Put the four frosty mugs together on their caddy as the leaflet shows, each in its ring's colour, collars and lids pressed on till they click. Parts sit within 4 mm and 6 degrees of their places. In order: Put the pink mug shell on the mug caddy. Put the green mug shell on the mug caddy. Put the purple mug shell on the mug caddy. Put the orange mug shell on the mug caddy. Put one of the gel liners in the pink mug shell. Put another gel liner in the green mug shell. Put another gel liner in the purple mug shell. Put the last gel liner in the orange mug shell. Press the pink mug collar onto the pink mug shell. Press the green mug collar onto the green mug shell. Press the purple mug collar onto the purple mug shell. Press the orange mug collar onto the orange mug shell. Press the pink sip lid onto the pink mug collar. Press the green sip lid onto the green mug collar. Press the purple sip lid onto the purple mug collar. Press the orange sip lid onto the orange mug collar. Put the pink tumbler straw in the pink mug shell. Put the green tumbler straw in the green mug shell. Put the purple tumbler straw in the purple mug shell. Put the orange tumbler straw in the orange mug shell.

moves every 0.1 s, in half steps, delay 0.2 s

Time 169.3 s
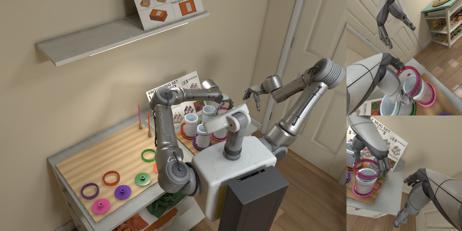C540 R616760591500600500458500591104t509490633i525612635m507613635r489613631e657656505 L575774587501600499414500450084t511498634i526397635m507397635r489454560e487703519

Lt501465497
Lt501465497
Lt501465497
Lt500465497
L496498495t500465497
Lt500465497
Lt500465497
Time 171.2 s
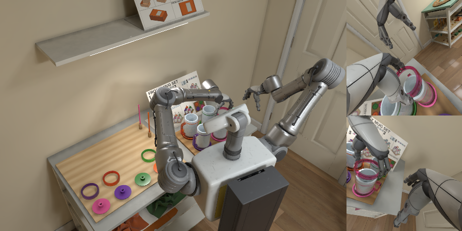C540 R616760591500600500458500591104t509490633i525612635m507613635r489613631e657656505 L575774587501600500414501450084t511498634i526398636m507398635r489454560e487703519

L500544497t500465497
L500536497502500501500t500465497
L498528496502500501500t500465497
L498522496t500465497e509512504
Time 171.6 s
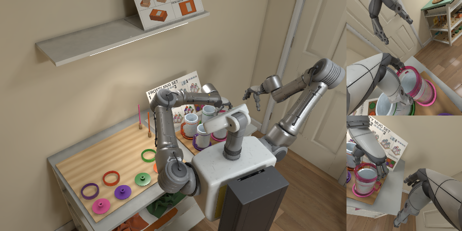C540 R616760591500600500458500591104t509490633i525612635m507613635r489613631e657656505 L575782587500600501414500450084t511498634i526398636m507398635r489454560e487707520

L501520496t500465497
L500518497t500465497
L498518496t500465497
L498516496t500465497m501517499
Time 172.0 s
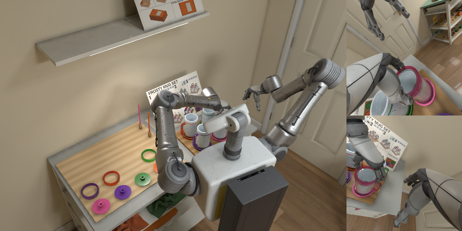C540 R616760591500600500458500591104t509490633i525612635m507613635r489613631e657656505 L575787587499600501414500450084t511498634i526398636m507398635r489454560e488708521

L498514496t500465497
Lt500465497
Lt500465497
Lt500466497i498520501m500516499
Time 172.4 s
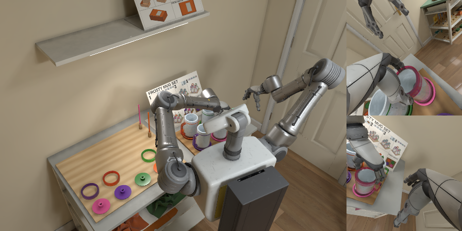C540 R616760591500600500458500591104t509490633i525612635m507613635r489613631e657656505 L575788587500600502414501449084t511498634i526398636m507398635r489454560e488710521

L499510494t500466497
L499502494t500467498i498519501m500515499
L499494494t500475500i498514501m500511500
L499494494t500492500i499505500m500504500
L499494494t500501500i500499500m501500500
Lm500499500
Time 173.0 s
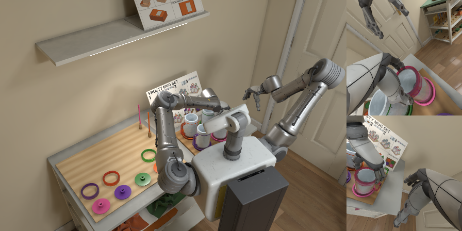C540 R616761591500600500458500591104t509490633i525612635m507613635r489613631e657656505 L575788587499600502414500449085t511499634i526398636m507398635r489454560e488709521

Li500499500
Lt500500501i500499500m500499500
Lt500502500i500497500m500497500
Lt499508500i500495501m500493500r500501503
